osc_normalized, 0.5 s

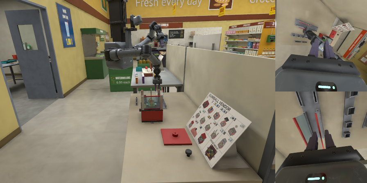R 397 57 115, 0 0 -100, -90 -43 0, 26. L 405 192 566, 37 -43 -82, 53 -63 57, 20. Base. Camera 895 -1457 631, -41 85 -32, 90 43 -3

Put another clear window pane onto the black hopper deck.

[0.000, 0.001, 0.004, 0.000, 0.000, 0.000, 0.95, 0.000, 0.000, 0.000, 0.000, 0.000, 0.000, 0.57, 0.000, 0.000, 0.000]
